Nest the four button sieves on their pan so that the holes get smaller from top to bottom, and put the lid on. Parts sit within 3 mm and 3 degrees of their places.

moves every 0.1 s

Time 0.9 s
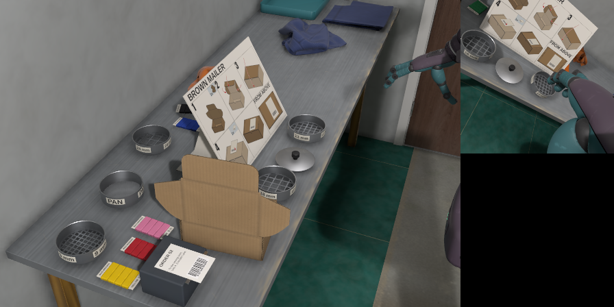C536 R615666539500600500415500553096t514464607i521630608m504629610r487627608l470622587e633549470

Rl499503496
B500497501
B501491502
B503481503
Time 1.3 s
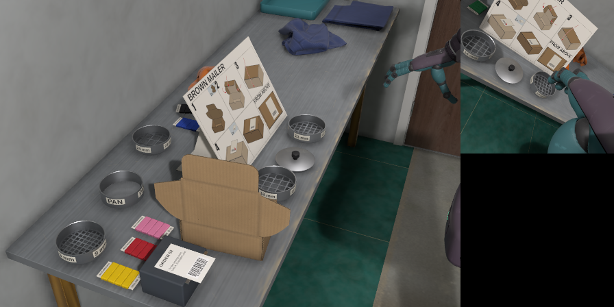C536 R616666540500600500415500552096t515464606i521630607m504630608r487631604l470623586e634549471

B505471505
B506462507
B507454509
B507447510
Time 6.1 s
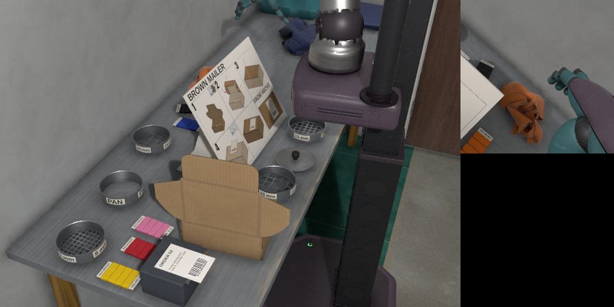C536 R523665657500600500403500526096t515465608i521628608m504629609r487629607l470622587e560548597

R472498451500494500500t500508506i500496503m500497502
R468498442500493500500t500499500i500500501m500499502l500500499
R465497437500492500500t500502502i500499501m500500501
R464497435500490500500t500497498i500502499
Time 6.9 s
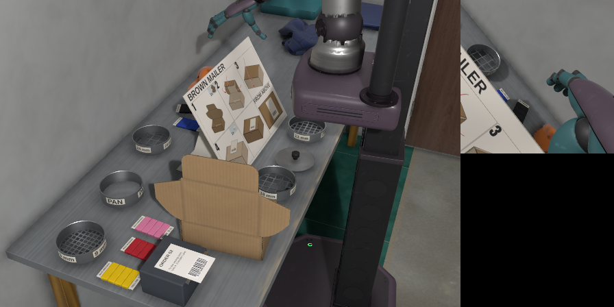C536 R501663620501600500400501508096t515467610i521627610m504628611r487628607l471620589e560543577

R464499434499487501500
R464499434499486501500
R464500434499486501500
R464501434500486500500
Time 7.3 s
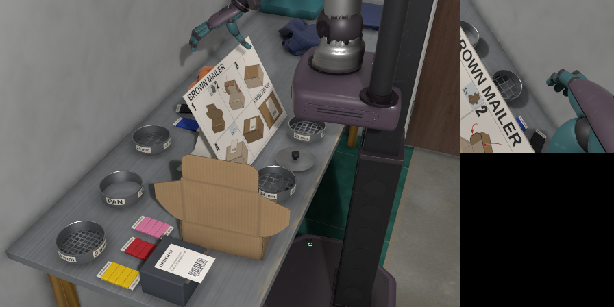C536 R489663599500600500400500493096t515467609i521627609m504628611r487628607l471620589e560542573

R464502434500486500500
R465503433500486500500e487502509
R466504433499485501500
R468506432499485501500
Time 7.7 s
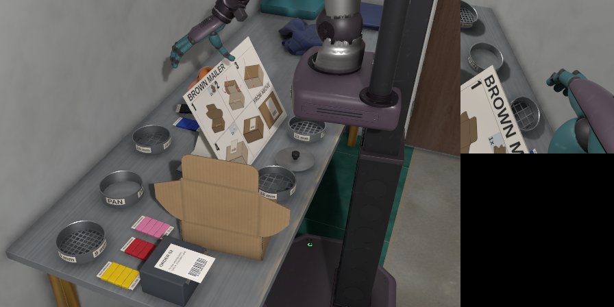C536 R478664578501600501403501477096t515467609i521627609m504628611r487628607l471620589e556543575

R469508432499485501500
R471512431500485501500
R472515432500485501500
R472519433500485500500
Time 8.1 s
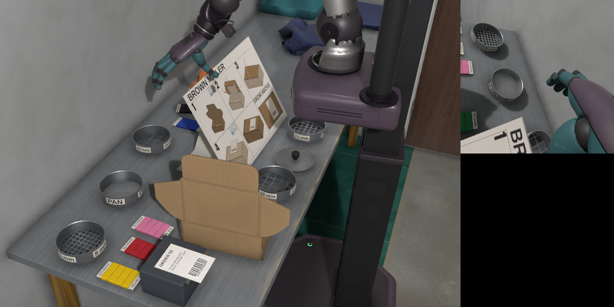C536 R468667556500600501408500461096t515467609i521627609m504628611r487628607l471620589e544546579

R470523436499485500500
R466528439499485500500
R463531443499486501500
R460533446500486501500
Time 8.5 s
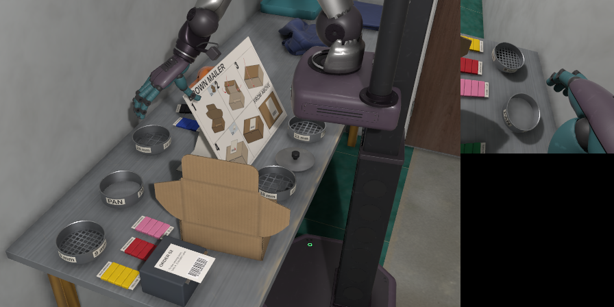C536 R457675536501600500416501447096t515467609i521627609m504628611r487628607l471620589e525553579

R458534449500487501500e443535473
R455534451500487501500e448536463
R454535453500487501500e452538459
R453535454500488501500e457540455
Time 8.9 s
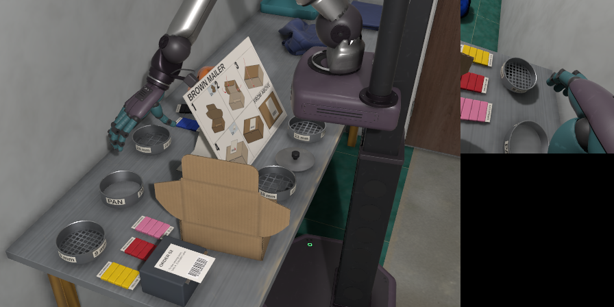C536 R443686520501600500424500435096t515467609i521627609m504628611r487628607l471620589e507565568

R452536455500488501500e461544454
R452536456500489501500e465548454
R452537457500489501500e468552455
R452537458500490501500e471556456
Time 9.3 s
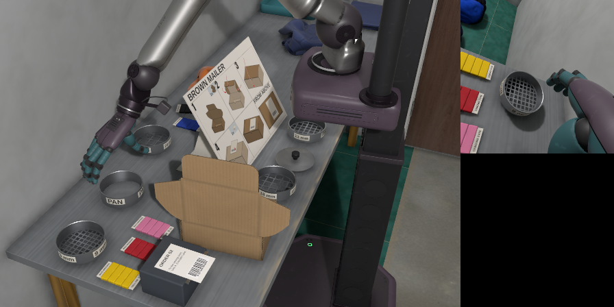C536 R427697505501600500433501426096t515467609i521627609m504628611r487628607l471620589e495579553

R452537459500491501500
R453537461499493501500
R456537464499494501500
R464533471
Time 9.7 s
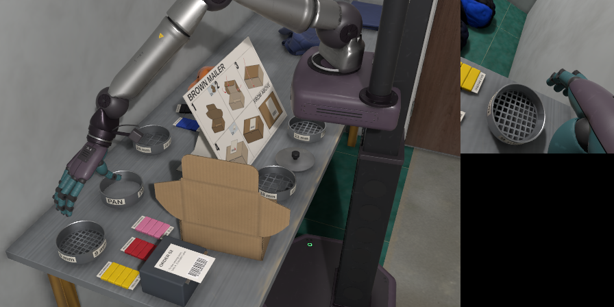C536 R412709492501600500440500420096t515467609i521627609m504628611r487628607l471620589e488600539

R473528479
R484518488
R492509495
hold
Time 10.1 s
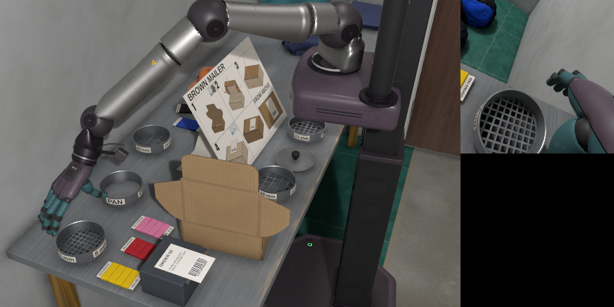C536 R405717486500600500442500419096t515467609i521627609m504628611r487628607l471620589e486613534

hold
R500500501500500500500
hold
hold
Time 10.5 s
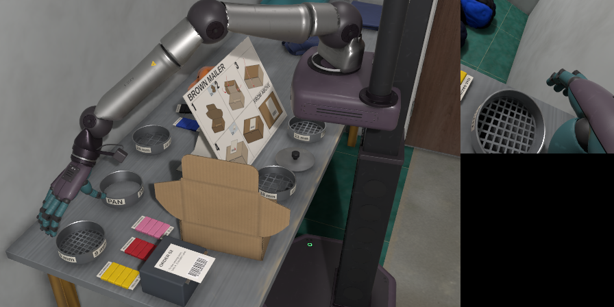C536 R405717486500600500442500419096t515467609i521627609m504628611r487628607l471620589e485614534

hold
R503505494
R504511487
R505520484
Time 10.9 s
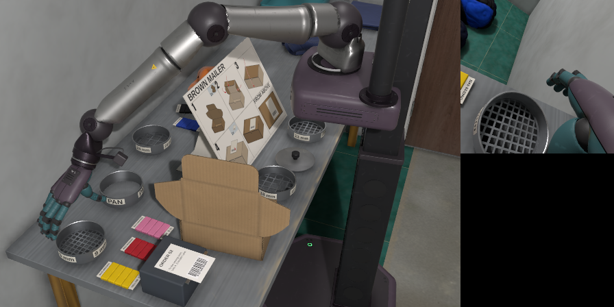C536 R405719484500600500442500419096t515467609i521627609m504628611r487628607l471620589e486615533

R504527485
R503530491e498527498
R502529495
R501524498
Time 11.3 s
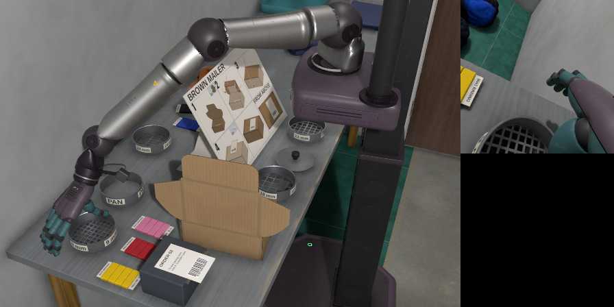C536 R406728480500600500442500419096t515467609i521627609m504628611r487628607l471620589e485623531

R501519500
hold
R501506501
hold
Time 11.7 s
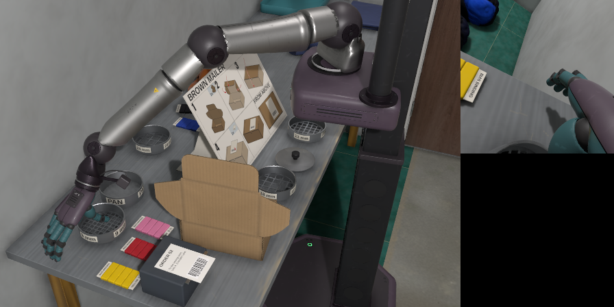C536 R406731480500600500442500419096t515467609i521627609m504628611r487628607l471620589e485628531

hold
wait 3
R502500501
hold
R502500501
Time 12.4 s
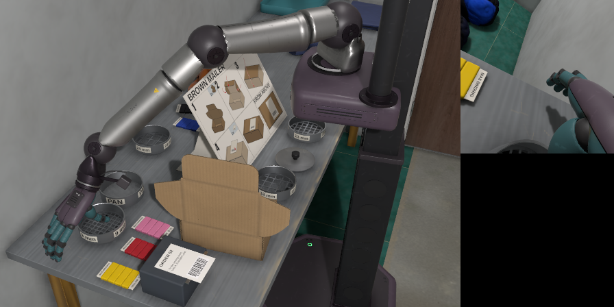C536 R406732480500600500442500419096t515467609i521627609m504628611r487628607l471620589e485628531

hold
hold
R501489502
R502477505
R506464516
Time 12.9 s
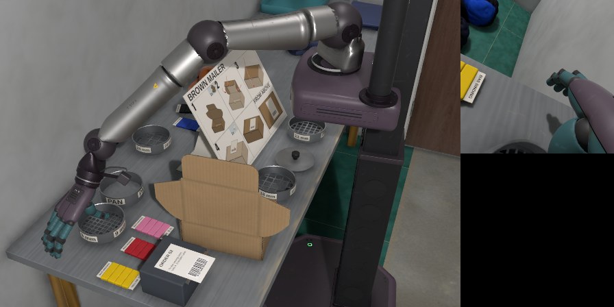C536 R406728481500600500442500419096t515467609i521627609m504628611r487628607l471620589e485625531

R512460530
R518466544
R522477552e498450544
R521487550e497464543
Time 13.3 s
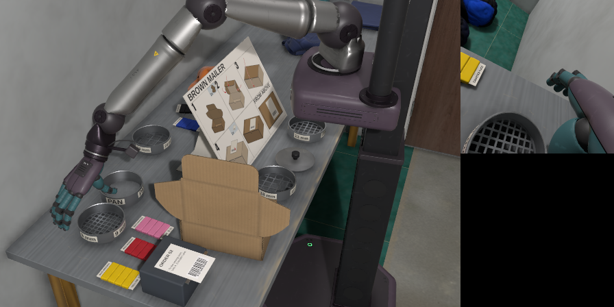C536 R411718495500600500441500419096t515467609i521627609m504628611r487628607l471620589e485607540

R518494541e498475538
R512497526
hold
hold
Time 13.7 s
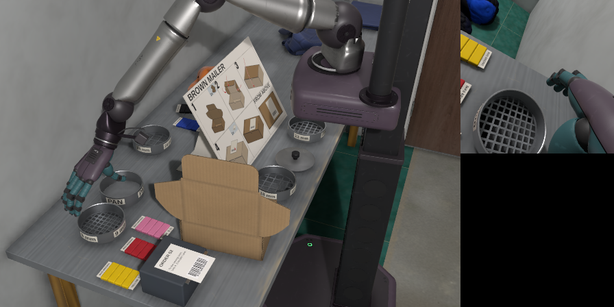C536 R415717503500600500442500419096t515467609i521627609m504628611r487628607l471620589e484601550

hold
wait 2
R501494507500503500500
R501486512500507500500
R501476516500513500500
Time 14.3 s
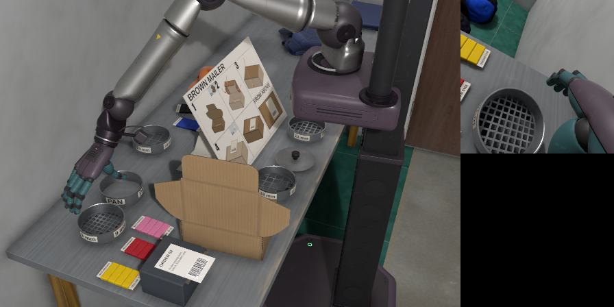C536 R415715504500600500440500420096t515467609i521627609m504628611r487628607l471620589e485599550

R501470515500517500500
R501467506500520500500
R501469496500522500500
R502477484500523500500
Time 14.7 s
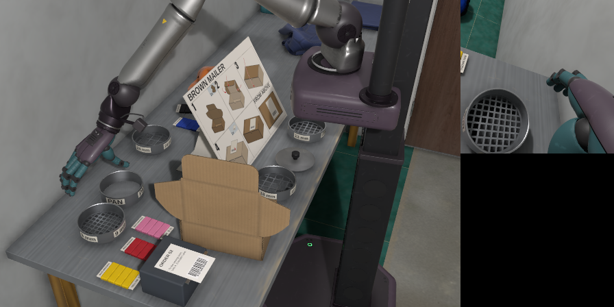C536 R415705507500600500425500434096t515467609i521627609m504628611r487628607l471620589e490589547

R502487476500524500500
R501502473500524500500
R501513474501524501500
R501525481501522501500
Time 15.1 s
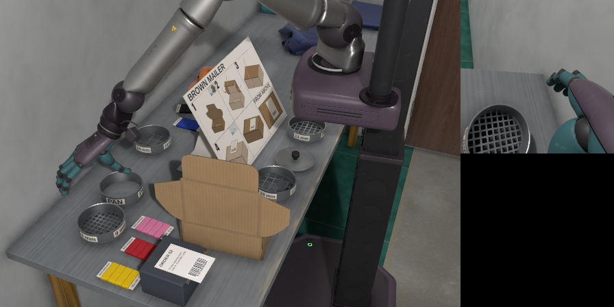C536 R415704499501600500410501457096t515467609i521627609m504628611r487628607l471620589e497589529

R501532488501521501500
R500533494500517501500
R501531498500512501500
R501521500
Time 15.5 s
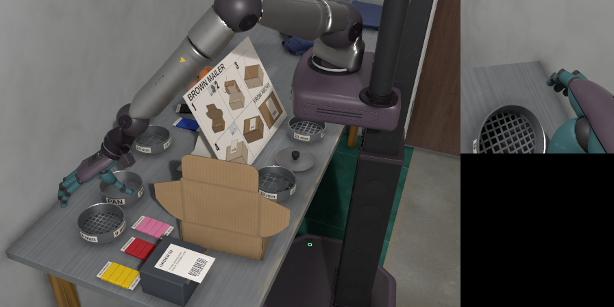C536 R415714496500600500403500476096t515467609i521627609m504628611r487628607l471620589e501599513

hold
hold
hold
hold
